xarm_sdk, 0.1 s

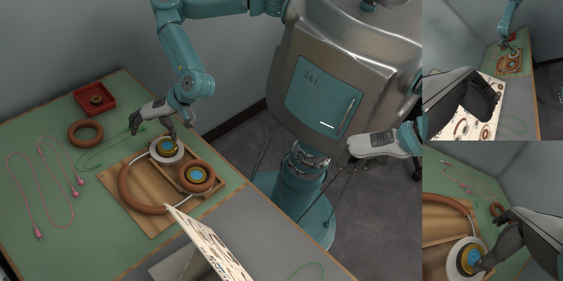R 476 -291 79, 0 0 -100, 55 -83 0, 96, tips 14 -10 123, 22 103 125, 4 106 124. L 386 202 308, 0 0 -100, -57 82 0, 0, tips 21 -44 80, 18 -45 123, 6 -44 75. Base. Camera 1004 285 969, -53 -38 -75, -67 73 10
right.set_servo_cartesian([476.4, -290.6, 78.8, -179.8, 0.0, 33.5])
right.set_gripper_position(850)
right.move_thumb(14.0, -10.0, 123.1)
right.move_index(21.5, 103.3, 124.5)
right.move_middle(4.0, 106.4, 124.3)
left.set_servo_cartesian([385.7, 201.8, 308.4, 179.9, 0.2, -145.4])
left.set_gripper_position(0)
left.move_thumb(21.1, -43.7, 80.4)
left.move_index(17.7, -45.0, 123.5)
left.move_middle(5.9, -43.8, 74.7)
base.move(0.0, 0.0, 0.0)

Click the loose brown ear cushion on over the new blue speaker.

right.set_servo_cartesian([504.1, -337.6, 79.8, -179.8, 0.0, 37.0])
right.move_thumb(15.5, -19.1, 119.1)
right.move_index(20.9, 112.9, 120.6)
right.move_middle(4.0, 113.4, 121.3)
left.set_servo_cartesian([385.8, 201.6, 308.3, 179.9, 0.2, -145.4])
left.move_thumb(21.2, -44.2, 81.2)
left.move_index(17.0, -47.2, 123.8)
left.move_middle(5.9, -43.8, 74.9)
base.move(0.1, 0.0, 0.0)
